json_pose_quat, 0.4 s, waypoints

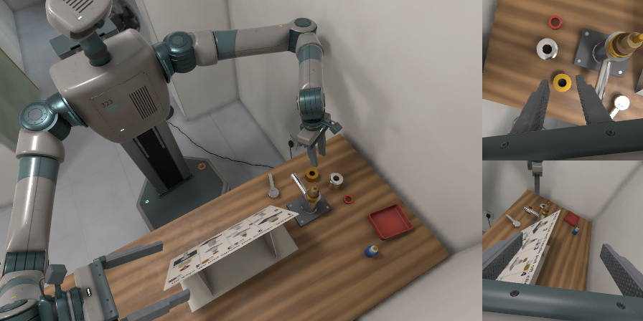R 693 -135 445, 12 87 -47, 96 2 28, 128. L 589 440 171, 25 7 -97, 27 -96 0, 44. Base. Camera 905 -41 1078, -45 25 -86, 59 81 -8
{"right": {"position": [0.693, -0.135, 0.445], "rotation": [0.274, -0.547, -0.660, -0.436], "gripper": 0.128}, "left": {"position": [0.589, 0.440, 0.171], "rotation": [0.016, -0.982, -0.137, -0.127], "gripper": 0.044}, "base": [0.000, 0.000, 0.000]}

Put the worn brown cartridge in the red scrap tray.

{"right": {"position": [0.693, -0.136, 0.445], "rotation": [0.273, -0.547, -0.660, -0.437]}, "left": {"position": [0.647, 0.375, 0.223], "rotation": [0.022, -0.962, -0.095, -0.255]}}
